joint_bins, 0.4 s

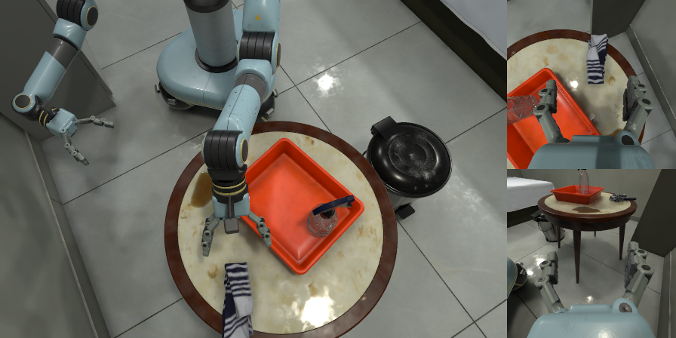R joints 39 11 60 89 -83 81, 605 -120 540, 18 96 -20, 98 -17 7, 104. L joints 65 8 65 -4 -78 -165, 800 354 664, 57 20 -80, 33 -94 0, 104. Torso joints 149. Camera 905 452 1397, -36 -14 -92, -26 96 -5

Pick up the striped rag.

129 130 146 130 129 136 255 130 129 147 129 119 128 255 99
